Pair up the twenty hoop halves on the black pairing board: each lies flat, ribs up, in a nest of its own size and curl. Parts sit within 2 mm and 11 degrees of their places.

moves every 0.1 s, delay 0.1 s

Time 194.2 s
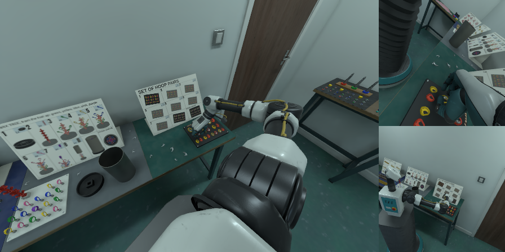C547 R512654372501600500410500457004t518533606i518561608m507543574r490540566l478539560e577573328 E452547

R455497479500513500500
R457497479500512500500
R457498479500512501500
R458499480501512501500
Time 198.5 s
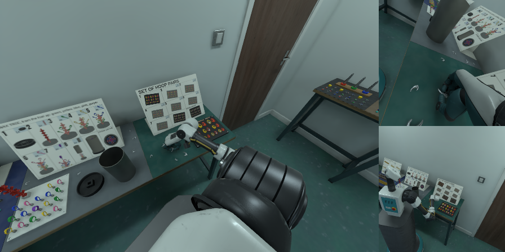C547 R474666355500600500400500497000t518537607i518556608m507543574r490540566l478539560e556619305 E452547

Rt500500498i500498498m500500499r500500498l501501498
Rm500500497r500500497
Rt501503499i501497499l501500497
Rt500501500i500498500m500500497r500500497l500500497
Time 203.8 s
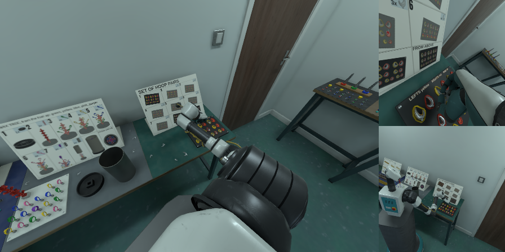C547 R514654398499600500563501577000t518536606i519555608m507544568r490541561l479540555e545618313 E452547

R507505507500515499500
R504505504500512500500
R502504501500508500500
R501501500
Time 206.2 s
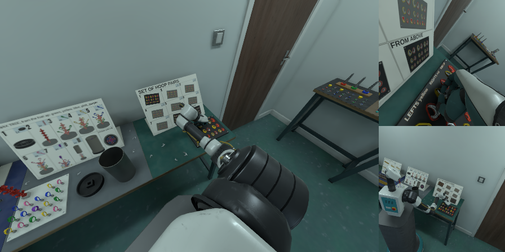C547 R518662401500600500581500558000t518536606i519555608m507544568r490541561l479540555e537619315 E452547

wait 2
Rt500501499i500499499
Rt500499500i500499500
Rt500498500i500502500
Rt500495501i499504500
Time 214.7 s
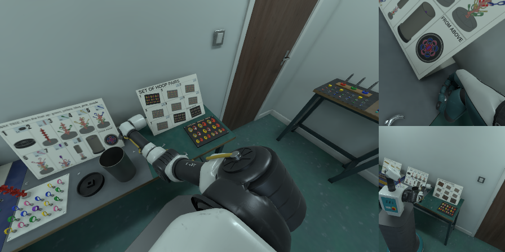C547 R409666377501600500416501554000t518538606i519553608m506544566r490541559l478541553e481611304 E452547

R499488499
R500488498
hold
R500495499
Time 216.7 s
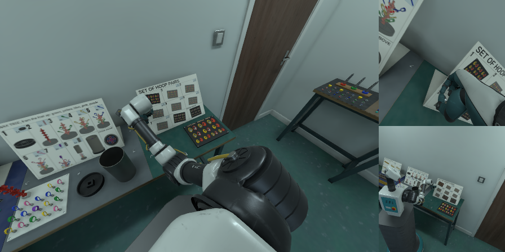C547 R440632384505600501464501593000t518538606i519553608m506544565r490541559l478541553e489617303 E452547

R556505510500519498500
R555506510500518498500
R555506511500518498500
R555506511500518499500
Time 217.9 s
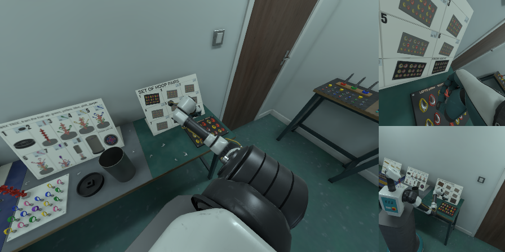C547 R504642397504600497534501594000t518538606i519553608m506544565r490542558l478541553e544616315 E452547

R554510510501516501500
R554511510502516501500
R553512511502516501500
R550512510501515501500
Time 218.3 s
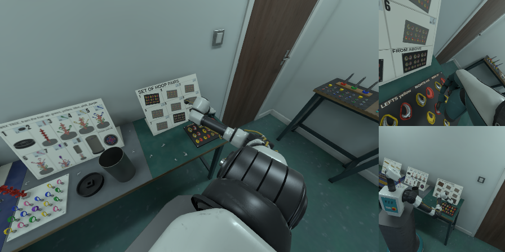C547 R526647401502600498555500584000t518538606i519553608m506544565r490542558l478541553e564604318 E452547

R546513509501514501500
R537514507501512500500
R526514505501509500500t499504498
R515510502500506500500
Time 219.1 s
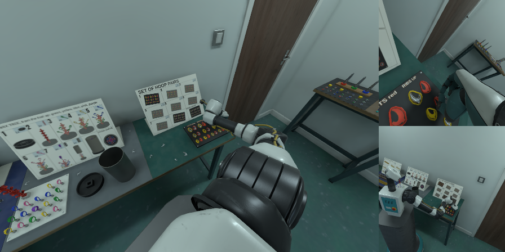C547 R549657406500600500574500568000t517538606i519553609m506544565r490542558l478541553e572595319 E452547

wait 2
R499503496501502500500
R500508493501503500500
R500511493501504500500
R500510495
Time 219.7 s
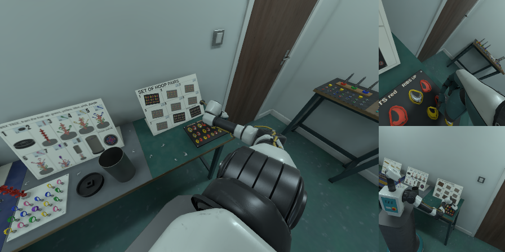C547 R549658406500600500575500567000t517538606i519553609m506544565r490542558l478541553e571597318 E452547

R500507497
R500504498
R499501499
hold
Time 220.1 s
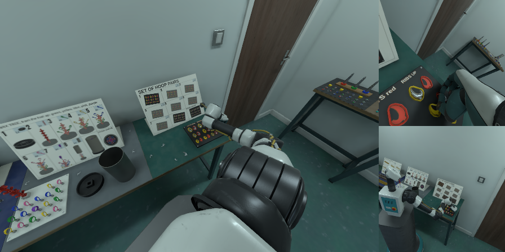C547 R549662404500600501576500565000t517538606i519553609m506544565r490542558l478541553e570600317 E452547

hold
hold
Rt500501499i500498498
Rt500500501i500499500
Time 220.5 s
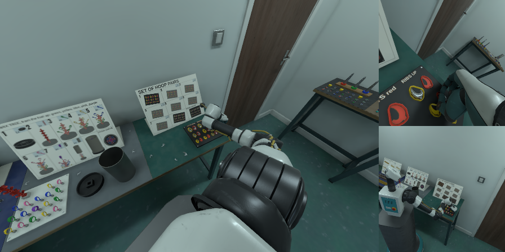C547 R549662404500600501576499565000t517538606i519553608m506544565r490542558l478541553e570601317 E452547

Rt500498500i500502500
Rt500495500i499505500
Rt500493500i499509500m500500502r500500502l500500502
R500499500t500497500i499509500m500501503l500499504
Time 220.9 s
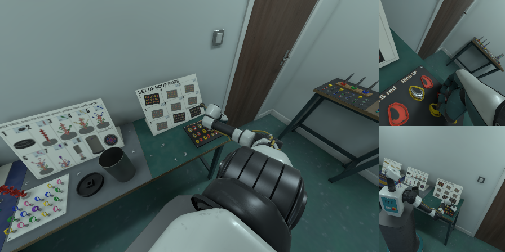C547 R549662404500600501576499565000t517537606i519554608m506544565r490542558l478541553e570601316 E452547

Ri499505500m500499507r500497504
Ri500501500m500500505r500498504l501499504
Rt501501500i500499500m500499504
Rm500500502r500500502
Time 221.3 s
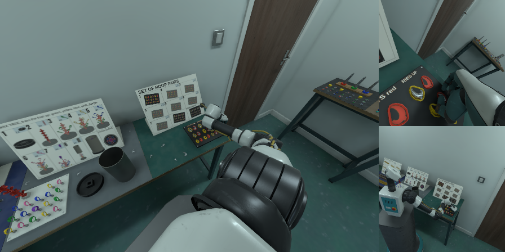C547 R549663404500600501576500565005t517533606i518563608m506544570r490541561l478540557e570601316 E452547

Ri500499500r500500502l500500501
Rm500500502r500500502
Rr500500502
R499498499t500499501
R499496499
R499493499
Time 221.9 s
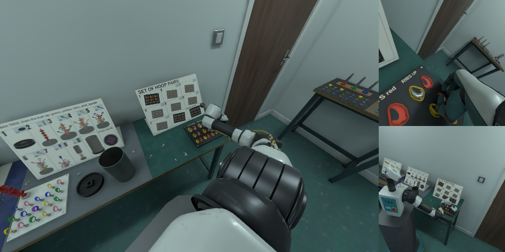C547 R549663404500600501576500565004t518533606i518562608m506544574r490540566l479539559e570601316 E452547

R499489499
R498485499
R494485496500497500500
R487486493499493500500
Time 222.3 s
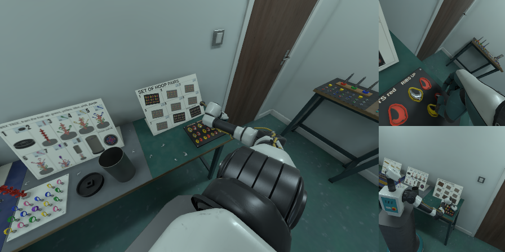C547 R549659404500600501576499565005t518533607i518562608m506544574r490540566l479539559e572598317 E452547

R478489488499488500500
R470491485500484500500
R464494482500482500500
R462495482500481500500
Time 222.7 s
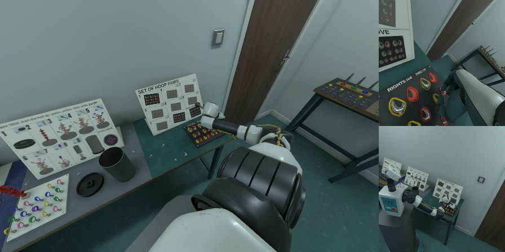C547 R541655400500600501566500575005t518533607i518562608m506544574r490540566l479539559e575593318 E452547

R460497481500481500500
R460498481500481500500
R461498481500481500500
R461499481500481500500
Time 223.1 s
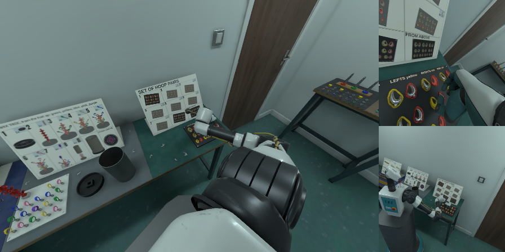C547 R524654392500600501541499591005t518533607i518562608m506544574r490540566l479539559e574600313 E452547

R460499481500481500500
R460499481500481500500
R460498481500480500500
R461498481500481500500
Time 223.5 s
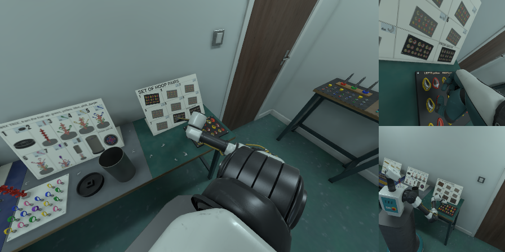C547 R509654385501600501515499599005t518533607i518562608m506544574r490540566l479539559e567611307 E452547

R461498481500481500500
R461499481499481500500
R461499481499480500500
R461498481500481500500
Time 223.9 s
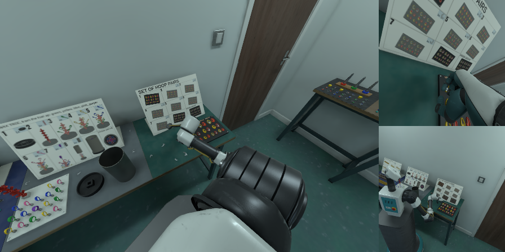C547 R495654378501600500491500600005t518533607i518562608m506544574r490540566l479539559e556621300 E452547

R461498481500481500500
R461499480500481501500
R461499481500481501500
R462500481500481500500
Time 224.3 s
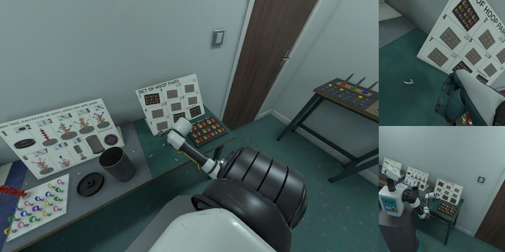C547 R478654370500600501462500592005t518533607i518562608m506544574r490540566l479539559e543628294 E452547

R463502482500481500500
R466505483500483500500
R474508487500486500500
R482509491500489500500
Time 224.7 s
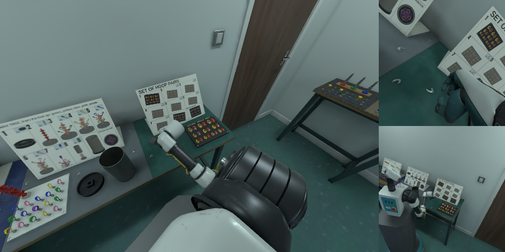C547 R465655364500600501442500581005t518533607i518562608m506544574r490540566l479539559e530632288 E452547

R490506494500493500500
R494503496500496501500
R497501498
hold
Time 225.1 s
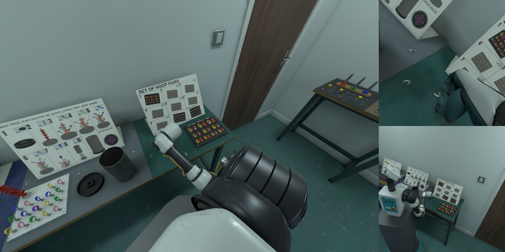C547 R460658361500600501433500574005t518533607i518562608m506544574r490540566l479539559e526633286 E452547

hold
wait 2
R500504500499501499500
R499510502
R498513502
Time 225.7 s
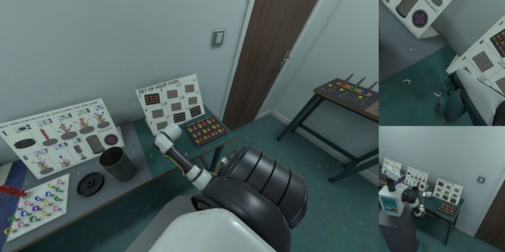C547 R460660361501600500433500575005t518533607i518562608m506544574r490540566l479539559e526633286 E452547

R498512501500501500500
R499510500
R500507500
R500505499
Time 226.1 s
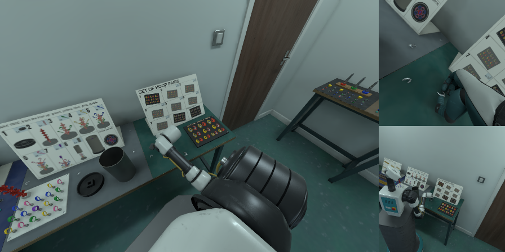C547 R459665362501600500434501575005t518533607i518562608m506544574r490540566l479539559e525633285 E452547

R500503499
hold
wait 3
Rt500505499i501495500
hold
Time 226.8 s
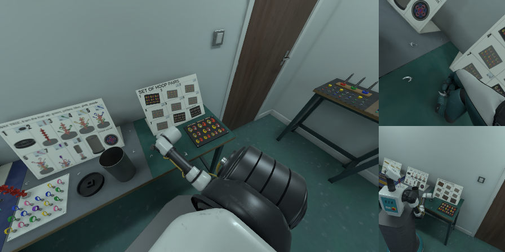C547 R459666362501600500434501575005t518533607i518561608m506544574r490540566l479539559e526633285 E452547

hold
Rt500502500i500495500
Ri500495500
Rt500496500i500495500
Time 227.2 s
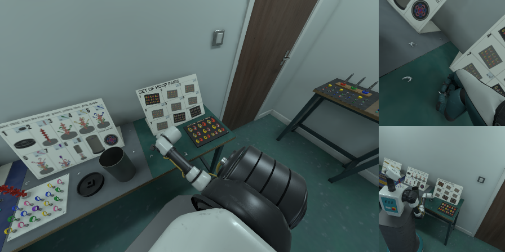C547 R459666362501600500434501575000t518537606i519557608m506544574r490540566l479539559e526633285 E452547

Rt500498499i500499499
Rt501502498i501497498m500500498r500500498l500500499
Rt500504498m500500497r500500497l501500497
Rm500500497
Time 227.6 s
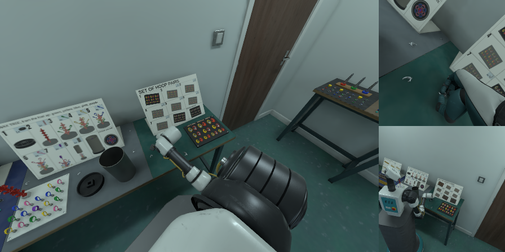C547 R459666362501600500434501575000t518535606i519553608m507544574r490540566l479539559e526633285 E452547

Rt500503499m500500497r500500497
Rm500500497r500500497l500500498
Rm500500497l500500498
Ri500497499m500500497r500501498l500500498
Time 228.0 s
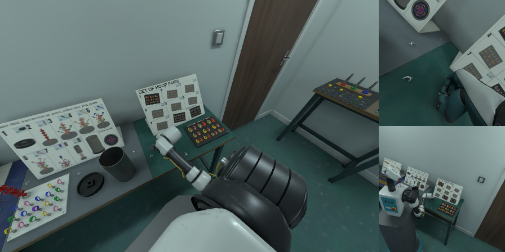C547 R459666362501600500434501575000t518537606i519553607m507544570r490540562l479539556e526633285 E452547

R499497499m500500497r500501498l500501498
R499496499
R499493500
R499491500m500501499r499501499l500501499
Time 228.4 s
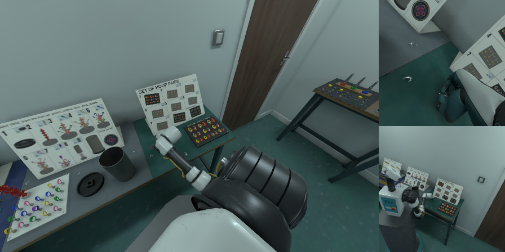C547 R459666362501600500434501575000t518537606i519553608m507544566r491541559l479540554e526633285 E452547

R500489499
R500489499
hold
hold
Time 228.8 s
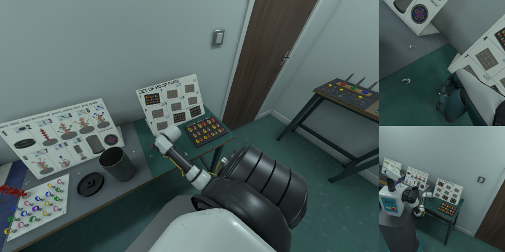C547 R459663362501600500434501575000t518537606i519553608m507545565r490542558l478541553e525633286 E452547

hold
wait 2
R503495500500503500500
R506492502500506500500
R512490505500510500500
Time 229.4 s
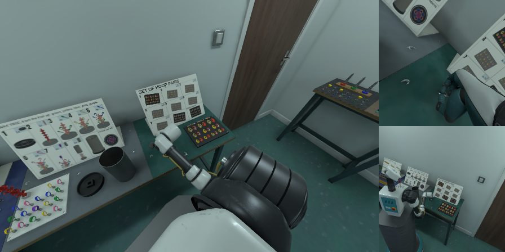C547 R460662362501600500435501576000t518537606i519553608m507545565r490542558l478541553e526633286 E452547

R518490508500513500500
R524491510500517500500
R527492512501519500500
R529494513501520499500
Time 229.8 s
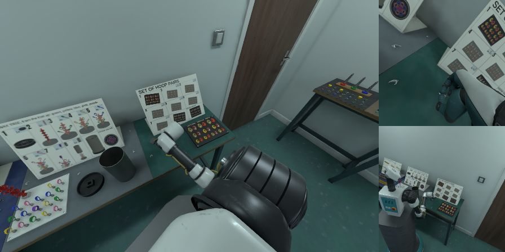C547 R467658366500600499449501586000t518537606i519553608m507545565r490542558l478541553e530632288 E452547

R530495514500521499500
R530495514500521500500
R530496513500521500500
R530496513501520499500
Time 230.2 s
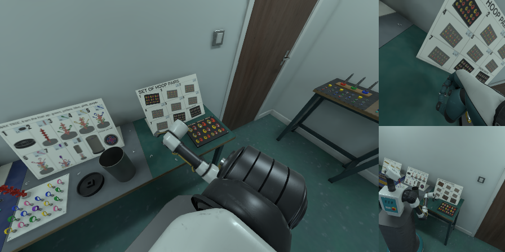C547 R477657371500600499473501596000t518537606i519553608m507545565r490542558l478541553e538630291 E452547

R530496514500520499500
R530496514500520499500
R530496514500520500500
R530497513500521500500
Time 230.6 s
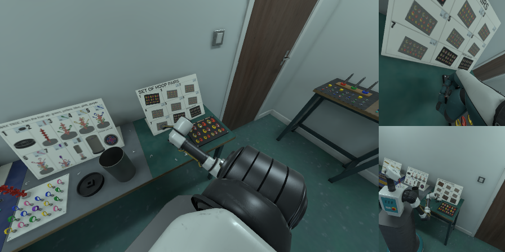C547 R489656376500600500501500600000t518537606i519553608m507545565r490542558l478541553e545627297 E452547

R530496513500521499500
R530496514501520499500
R530495514501520499500
R530496513500520500500
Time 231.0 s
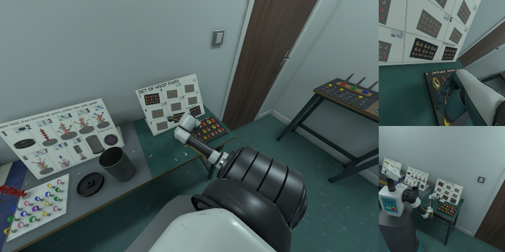C547 R503655383500600500533500594000t518537606i519553608m507545565r490542558l478541553e551622302 E452547

R530496514500521500500
R530496514500521499500
R529496513500520499500
R530496513500520499500
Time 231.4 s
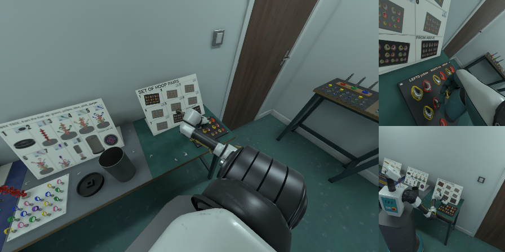C547 R516654389500600500559500581000t518537606i519553608m507545565r490542558l478541553e555617309 E452547

R530496513500520500500
R530497514500520500500
R530498514500520499500
R528500513500519499500
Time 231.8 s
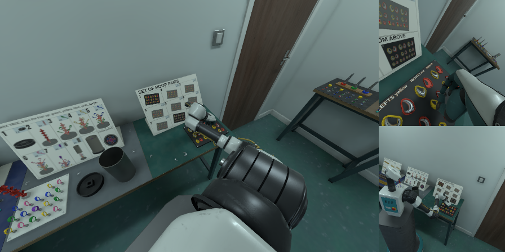C547 R527653394500600500577500564000t518537606i519553608m507545565r490542558l478541553e558611315 E452547

R525502511500518500500
R520505508501515500500
R514507505500512500500
R507506502500507499500
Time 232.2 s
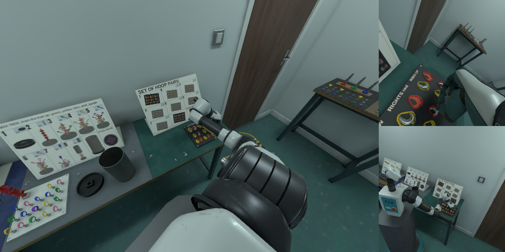C547 R539654399500600500592500540000t518537606i519553608m507545565r490542558l478541553e557608318 E452547

R503502501500504499500
hold
hold
hold
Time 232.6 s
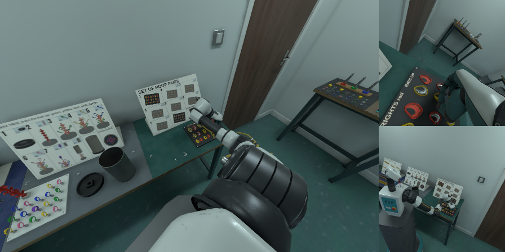C547 R541657400501600499594500533000t518537606i519553608m507545565r490542558l478541553e554609319 E452547

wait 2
R500504498501500500500
R501509496501500501500
R501511495
R501509497
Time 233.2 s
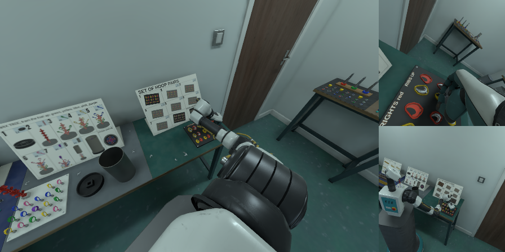C547 R541659400500600500594500533000t518537606i519553608m507545565r490542558l478541553e555610318 E452547

R500507498500501500500
R500504499
R499502499
hold
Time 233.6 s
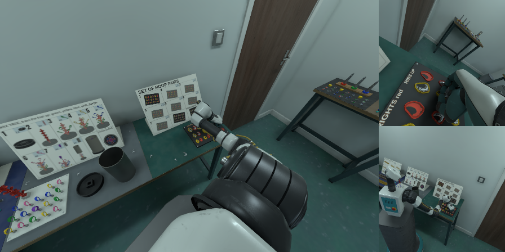C547 R542662399500600500595500532000t518537606i519553608m507545565r490542558l478541553e554611317 E452547

hold
Rt500502499
Rt500501500i500499500
Rt500499500i500501500
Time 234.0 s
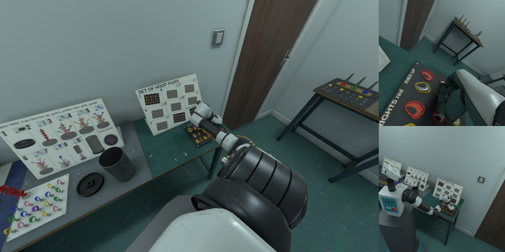C547 R542663399500600500595500532000t518537606i519553608m507545565r490542558l478541553e554611317 E452547

Rt500496500i500504500
Rt500494500i499506500
Rt500496500
Rt500499500
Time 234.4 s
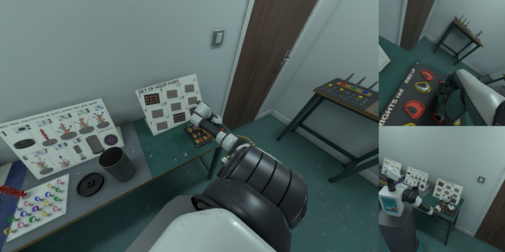C547 R541663399500600500595500532001t518534606i519555607m507545565r490542558l478541553e554611317 E452547

Rt500501500
Ri500502501
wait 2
R500496499
R500493499i499501501
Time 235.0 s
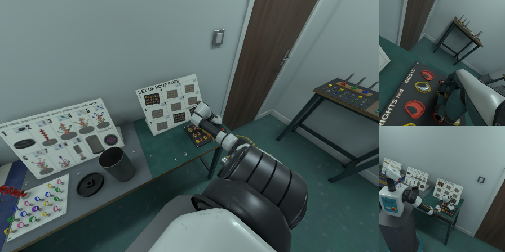C547 R542663399500600500595500532004t517533606i519559607m507545565r490542558l478541553e554611317 E452547

R500489499i499502500m500500502r500500502l500499501
R499486499500499500500m500499505r500499504l500499504
R495486497500496500500m500500506r500499504l500499503
R489489495500492500500m500500505r500499505l500500503
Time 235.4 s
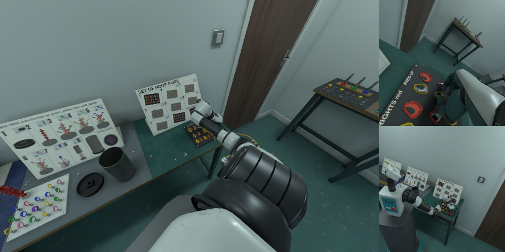C547 R542659399500600500595500532004t517533606i518561608m507544567r490541560l478540554e555610318 E452547

R482491492500487500500m500499503r500499503
R476491491500484500500m499499503r500500502l500500502
R473493489500482500500r500500502
R470495489500480500500
